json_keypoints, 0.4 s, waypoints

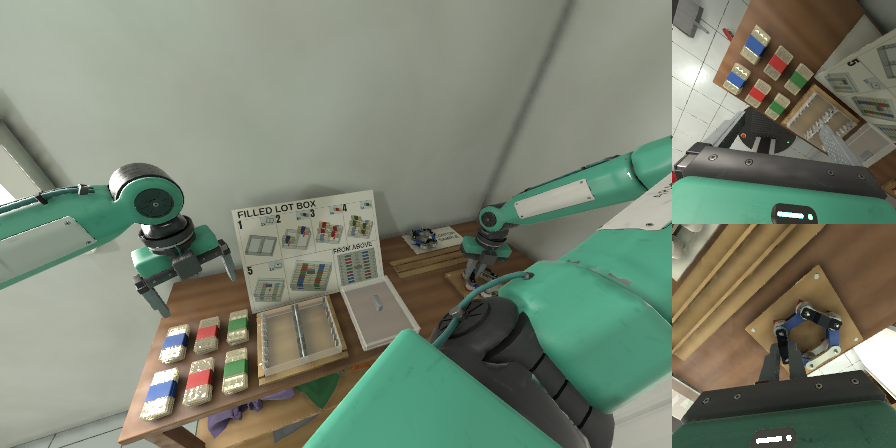R 175 -703 61, 0 0 -100, -82 -57 0, 13. L 497 -64 235, 0 0 -100, 0 -100 0, 110. Base. Camera 117 -63 588, 59 -56 -58, -69 -73 0
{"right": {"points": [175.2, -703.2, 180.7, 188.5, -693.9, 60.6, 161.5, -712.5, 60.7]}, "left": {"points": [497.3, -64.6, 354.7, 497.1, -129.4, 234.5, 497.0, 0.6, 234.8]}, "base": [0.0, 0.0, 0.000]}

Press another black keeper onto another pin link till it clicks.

{"right": {"points": [175.2, -702.5, 167.2, 183.2, -697.1, 47.2, 166.7, -708.4, 47.2]}, "left": {"points": [496.9, -63.9, 354.8, 496.8, -128.8, 234.8, 496.7, 1.2, 234.9]}}
